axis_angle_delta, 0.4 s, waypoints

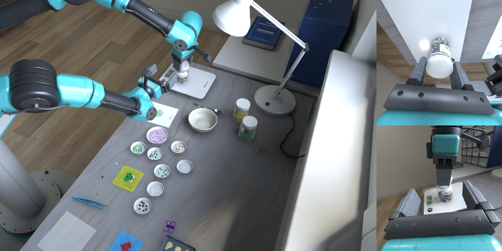R 701 320 858, 47 87 12, 88 -48 1, 94. L 761 405 852, -15 10 -98, -54 -84 0, 52. Camera 921 -551 1615, -9 63 -77, 99 15 1

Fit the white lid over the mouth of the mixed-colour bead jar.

right position: 0.0 0.0 0.0
left position: -0.6 0.3 -0.2; rotation: -0.52 -0.86 -0.03 0.5; gripper: 4.3
